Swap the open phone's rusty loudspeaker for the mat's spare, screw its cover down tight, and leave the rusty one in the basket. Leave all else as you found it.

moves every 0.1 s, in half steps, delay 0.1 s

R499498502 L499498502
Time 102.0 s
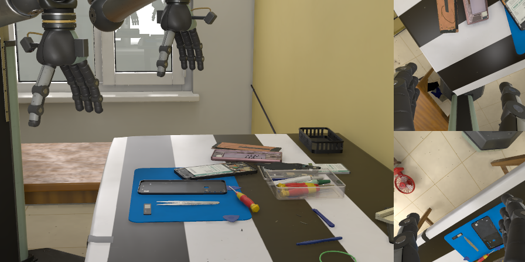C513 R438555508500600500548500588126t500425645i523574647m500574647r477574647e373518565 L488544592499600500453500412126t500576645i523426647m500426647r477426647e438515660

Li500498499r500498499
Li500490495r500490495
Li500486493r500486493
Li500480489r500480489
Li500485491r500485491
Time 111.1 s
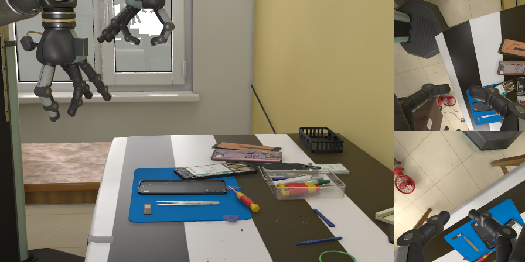C513 R438554508500600500548500588029t500476645i523603629m500523646r477603629e372518565 L470531594498600497596501473026t500523629i523397629m500479630r477397629e503437657

Re503504497 L512496514e501486498
L504498506
hold
hold
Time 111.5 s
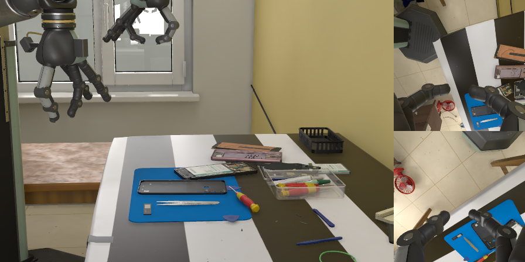C513 R438555508499600500548500588029t500476645i523603629m500523646r477603629e372518565 L472531596500600500596500473026t500523629i523397629m500479630r477397629e503434657

hold
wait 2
R503500499498502499500
R506500496494502498500
R510498491491504496500
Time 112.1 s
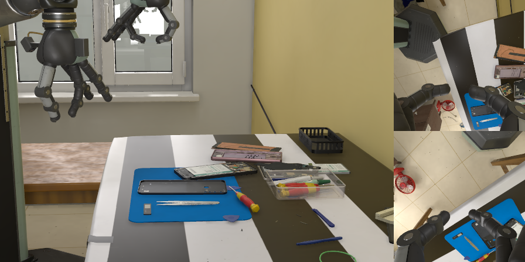C513 R439555508500600499548501587029t500476645i523603629m500523646r477603629e372518565 L472531596500600500596500473026t500523629i523397629m500479630r477397629e503434657

R515500489488506493500
R520500489484508491500e491500492
R526500489483508488500
R532500492482508486500
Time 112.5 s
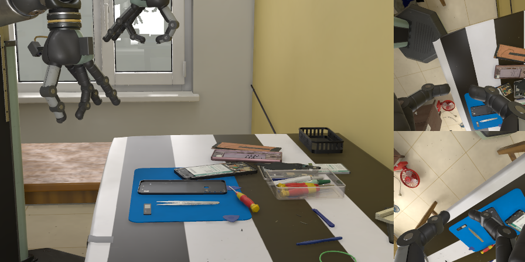C513 R443555505505599489553507585029t500476645i523603629m500523646r477603629e370518563 L472531596500600500596500473026t500523629i523397629m500479630r477397629e503434657

R535498493482510481500
R543498497483510478500
R550498504485508474500
R555496513487504470500e479498478
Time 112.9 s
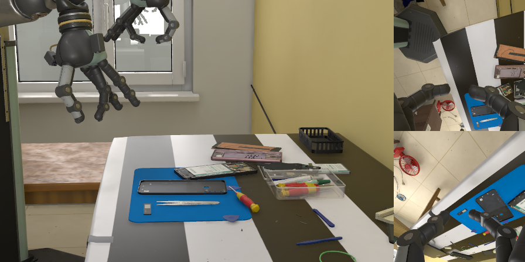C513 R452555503517595476560509580029t500476645i523603629m500523646r477603629e365518559 L472531596500600500596500473026t500523629i523397629m500479630r477397629e503434657

R557494524491502466500e477496473 L499498502
R563492536495496461500e471492461
R565486545500488459500e469486450
R562474553505478459500e470478437
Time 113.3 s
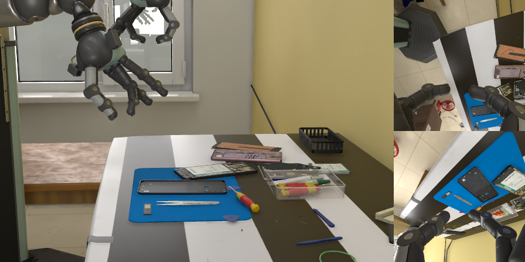C513 R467554508541586470561499579029t500476645i523603629m500523646r477603629e358516551 L472531596500600500596500473026t500523629i523397629m500479630r477397629e503434657

R555460550503468462500e475470422
R542446533498458469500e482462410
R531434513491450476500e490452402
R519424497481446483500e494440397
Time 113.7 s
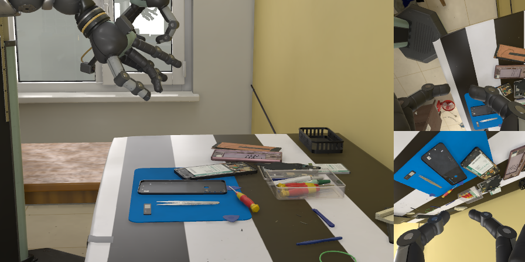C513 R478544517567572484537486592029t500476645i523603629m500523646r477603629e352510535 L472531596500600500596500473026t500523629i523397629m500479630r477397629e503434657

R506420485474446489500e496430398
R494420482473446493500e495420400
R483424484473446497500e495414409
R471432492473446502500e496408418
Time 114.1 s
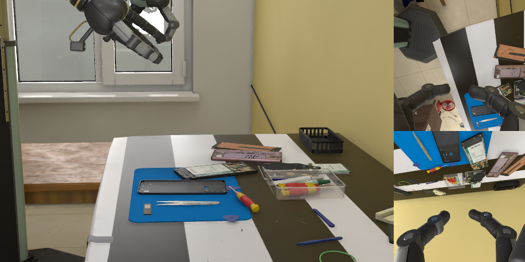C513 R480528515575566500497503600029t500476645i523603629m500523646r477603629e350495513 L472531596500600500596500473026t500523629i523397629m500479630r477397629e503434657

R461444501475444507500e495404426
R450456509478442510500e498400434
R443470517483444514500e498404445
R438482519487450516500e498414458
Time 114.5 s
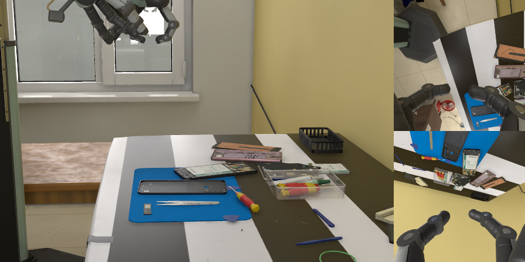C513 R469517517565573521452518586029t500476645i523603629m500523646r477603629e348469494 L472531596500600500596500473026t500523629i523397629m500479630r477397629e503434657

R434492517491454516500e496422468
R431498514494460515500e492434477
R431498510496466514500e494444484
R432498506501470513500e489450489
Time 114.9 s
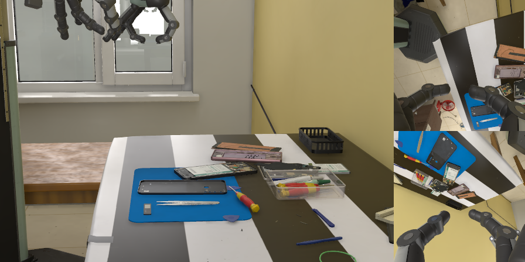C513 R456517519551580533429517569029t500476645i523603629m500523646r477603629e346457490 L472531596500600500596500473026t500523629i523397629m500479630r477397629e503434657

R436496503503476512500e488458493
R438496502503480512500e489466495
R440496503504482510500e488470497
R447494501505486509500e486468498
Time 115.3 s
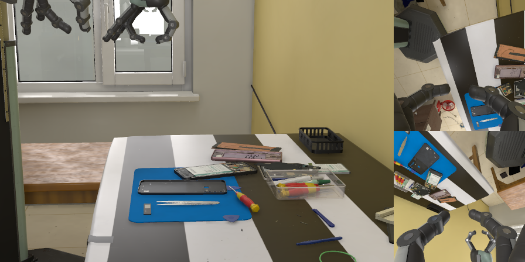C513 R442516520537583542417509555029t500476645i523603629m500523646r477603629e342447488 L472531596500600500596500473026t500523629i523397629m500479630r477397629e503434657

R454494502505490509500
R460492502504492506500
R466494503505492504500
R475494502505494504500
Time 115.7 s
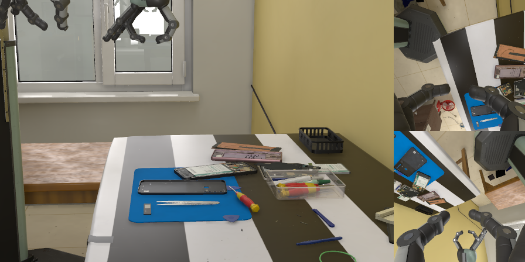C513 R432515520529583548413502549029t500476645i523603629m500523646r477603629e338441488 L472531596500600500596500473026t500523629i523397629m500479630r477397629e503434658

R482496501e498490499
hold
R497498503
R498498504
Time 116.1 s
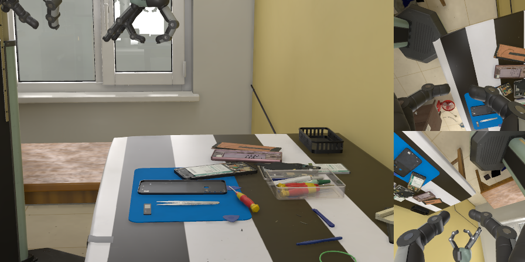C513 R429515520527583550412500547029t500476645i523603629m500523646r477603629e336439489 L472531596500600500596500473026t500523629i523397629m500479630r477397629e503433658

hold
hold
R499500502 L499500502
R499508502e505512498 L499508502e499510497
R498522504e505528498 L498522504e499524497
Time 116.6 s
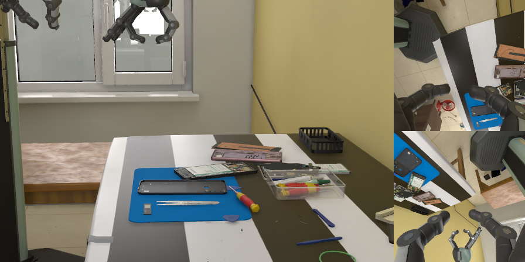C513 R429516520527583550412500547029t500476645i523603629m500523646r477603629e336439489 L472532596500600500596500473026t500523629i523397629m500479630r477397629e503434657

R498536504e505540498 L498538504e499538497
R498546504e508544497 L499546502e500546496
R501544503e507542499 L501546503e502546496
R501540503500500500500e505542498 L501540503e499540497
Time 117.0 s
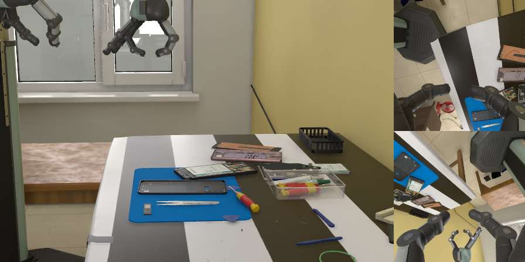C513 R429524520527583550412500547029t500476645i523603629m500523646r477603629e337446489 L472540596500600500596500473026t500523629i523397629m500479630r477397629e503441657

R498538504e504544500 L498538504e501540498
R498534504e503540499 L497534503e499538497
R498536504e503540499 L499534502e499540497
R499538502e503544499 L499538502e499544497
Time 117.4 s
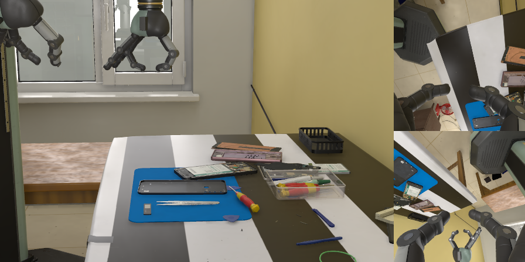C513 R429532520527583550412500547029t500476645i523603629m500523646r477603629e337454488 L472549596500600500596500473026t500523629i523397629m500479630r477397629e503450657

R497540503e503548499 L501540503e501544498
R499528502e503542499 L501530503e500534500
R499512502e503524499 Le500518500
hold
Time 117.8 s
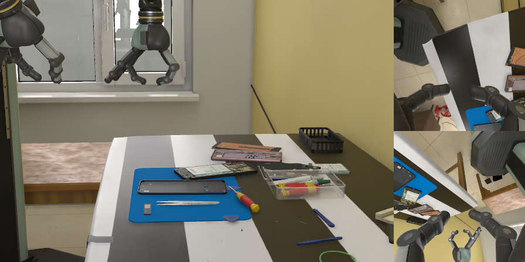C513 R429540520527583550412500547029t500476645i523603629m500523646r477603629e337464488 L472556596500600500596500473026t500523629i523397629m500479630r477397629e503458657

hold
L497502503
hold
hold
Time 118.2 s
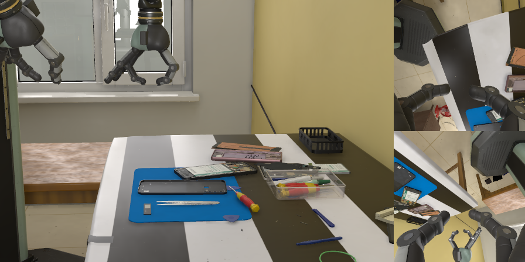C513 R429540520527583550412500547029t500476645i523603629m500523646r477603629e337464488 L472556596500600500596500473026t500523629i523397629m500479630r477397629e503459657

B501497502
B505491506
B509484511
B513477516
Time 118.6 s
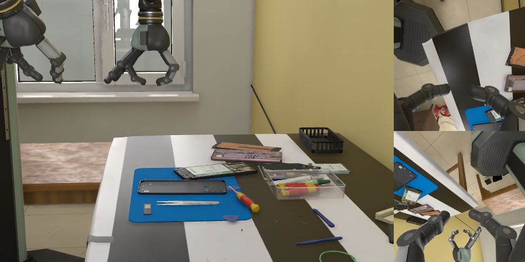C513 R430540518526583550411500546029t500476645i523603629m500523646r477603629e338464486 L472556595500600500597500474026t500523629i523397629m500479630r477397629e502459657

B517470520
B520463525
B523458529
B527453533
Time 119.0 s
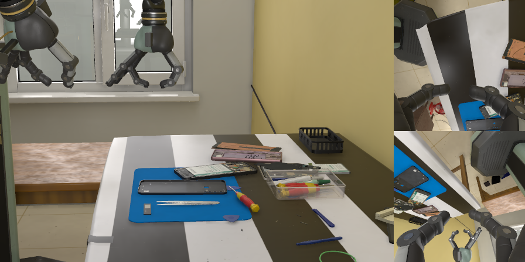C513 R438540506523583552408500540029t500476645i523603629m500523646r477603629e347464470 L475556585500600500598500480026t500523629i523397629m500479630r477397629e501459650

B529449535
B531445538
B533442540
B534441541
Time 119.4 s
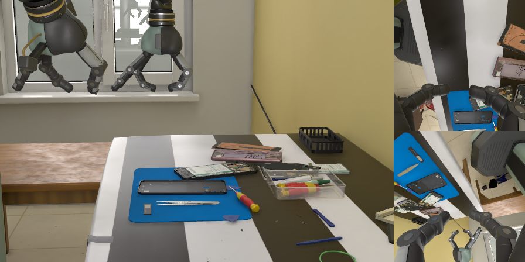C513 R453540487517583554405500530029t500476645i523603629m500523646r477603629e365464443 L481556570500600500600500491026t500523629i523397629m500479630r477397629e500459638

B535440541
B536439542
B535440542
R498498504 B534441541
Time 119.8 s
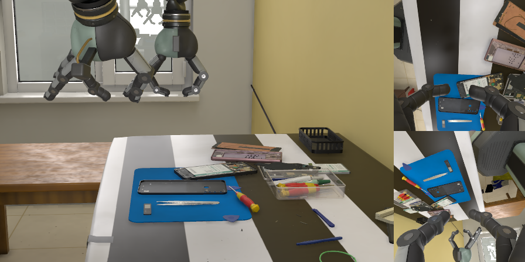C513 R473540468510583556402500517029t500476645i523603629m500523646r477603629e391464413 L490556554500600500600500504026t500523629i523397629m500479630r477397629e500459623

B532444539
B531446538
L498498504 B529450535
B526454532
